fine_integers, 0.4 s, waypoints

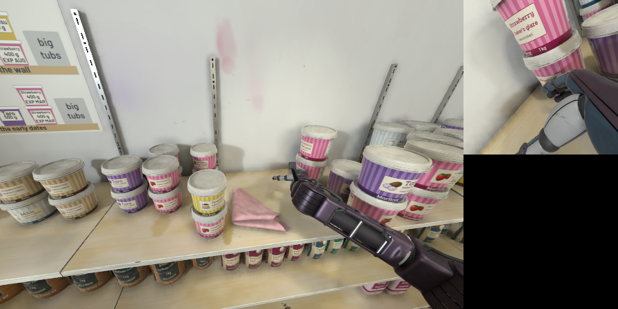R 649 -127 1379, 77 51 -38, 55 -84 0, 81, tips 12 -11 103, 17 89 104, 3 90 105, -11 90 102, -23 85 87. Base. Head 7 25. Camera 143 9 1687, 90 12 -42, 13 -99 0
64887,-12694,137886,-22776,-6822,-15250,8060,1250,-1065,10316,1739,8859,10424,319,8954,10539,-1091,9038,10249,-2278,8498,8729,0,0,0,1273,4361

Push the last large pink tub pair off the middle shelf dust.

65023,-12880,137734,-22861,-6624,-15318,8060,1253,-1100,10374,1736,8873,10419,322,8969,10537,-1087,9036,10251,-2333,8738,8567,-15,20,1,1274,4363
